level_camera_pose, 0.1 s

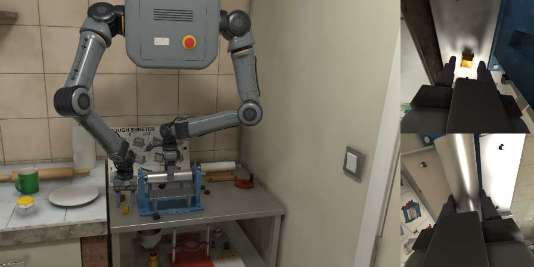R -115 635 1456, 0 100 0, 26 0 -97, 52. L -288 725 1345, 0 100 0, 100 0 10, 48. Base. Camera 761, 1 29 96, 100 -4 0
R471659614500600500526500403052 L428681586500600500600500510048 B500500500

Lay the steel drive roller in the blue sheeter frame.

R471663614500600500526500404042 L428684586
